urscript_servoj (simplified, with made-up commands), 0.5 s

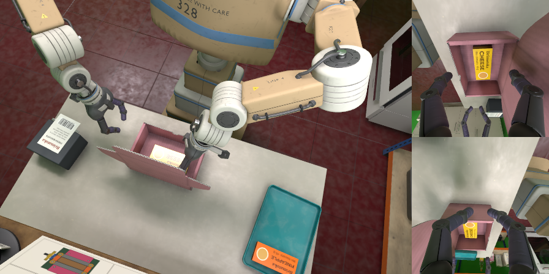R joints 105 23 -110 89 -62 19 -26, 435 -144 105, -2 26 -97, -100 -8 0, 26, tips 0 -21 146, 0 21 147. L joints 113 14 -118 89 -51 22 -5, 443 85 128, 3 -27 -96, 100 8 1, 111, tips 0 64 147, 0 -63 147. Torso joints 456. Base. Camera 650 189 854, -35 -9 -93, -39 92 6
right: servoj([1.8358, 0.4058, -1.9195, 1.5587, -1.0779, 0.3321, -0.4478])
right: rq_move(203)
right: set_thumb([0.000, -0.021, 0.146])
right: set_index([0.000, 0.021, 0.147])
left: servoj([1.9699, 0.2425, -2.0577, 1.5573, -0.8834, 0.3855, -0.0811])
left: rq_move(32)
left: set_thumb([0.000, 0.064, 0.147])
left: set_index([0.000, -0.063, 0.147])
set_torso([0.456])
set_base([0.000, 0.000, 0.0000])

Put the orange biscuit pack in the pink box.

right: servoj([1.8392, 0.4054, -1.9185, 1.5585, -1.0803, 0.3345, -0.4471])
left: servoj([2.0797, 0.7331, -2.1818, 1.8118, -0.9008, 0.3512, -0.2388])
left: rq_move(0)
left: set_thumb([0.000, 0.075, 0.146])
left: set_index([0.000, -0.075, 0.146])
set_torso([0.455])
set_base([0.000, 0.000, -0.0001])
